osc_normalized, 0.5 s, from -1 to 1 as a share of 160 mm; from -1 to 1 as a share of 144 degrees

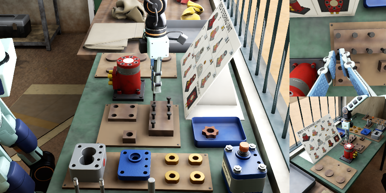R 551 -93 918, 0 1 -100, -2 -100 -1, 12. Base. Camera 314 -1095 1527, 16 83 -53, 98 -21 -2

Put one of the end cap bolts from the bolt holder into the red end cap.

[-0.137, 0.232, 0.437, -0.001, -0.001, 0.012, 0.90, 0.000, 0.000, 0.000]
